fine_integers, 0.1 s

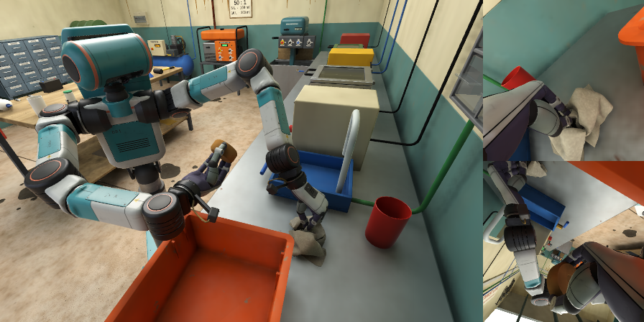R 478 257 284, -45 69 57, -53 31 -79, 60, tips 14 11 122, 21 86 123, 3 87 123, -13 82 120, -28 82 106. L 606 453 48, 3 -4 -100, -80 -60 0, 0, tips 15 -41 123, 22 -53 121, 4 -48 123, -12 -49 120, -28 -50 106. Camera 958 121 596, -78 29 -56, 37 93 -4
47753,25667,28386,-9811,-1496,7832,6028,1409,1110,12217,2128,8582,12284,346,8692,12250,-1289,8228,11978,-2793,8162,10596,60569,45271,4830,27886,-13966,696,0,1548,-4120,12302,2157,-5299,12059,362,-4756,12299,-1225,-4856,11995,-2802,-5042,10606

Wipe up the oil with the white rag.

47741,25647,28402,-9811,-1483,7807,4527,1308,3298,11722,2048,7466,12295,484,7549,12099,-1191,7884,12014,-2792,8167,10594,60599,45204,4764,27879,-13983,693,1060,1548,-2720,12202,2157,-6699,12259,362,-6456,12299,-1225,-6756,11995,-2802,-6842,10806
